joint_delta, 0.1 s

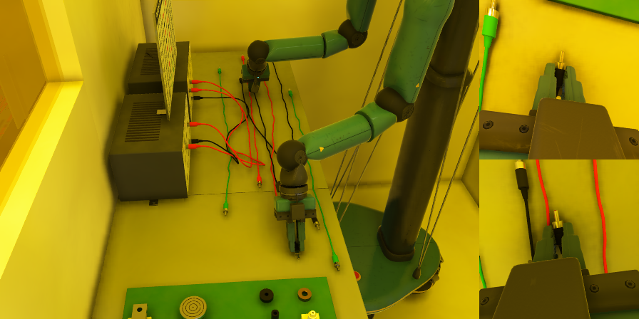R joints -6 0 90 -30 -90 91, 440 -292 21, 4 -50 -87, -100 -8 0, 12. L joints 26 0 89 -28 -77 69, 395 485 17, -2 50 -87, 100 4 0, 12. Torso joints 802. Base. Camera 561 1235 895, -3 -78 -62, -100 6 -2

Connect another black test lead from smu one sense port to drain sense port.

R500500499500500500494 L500501499500500500494 B500500500
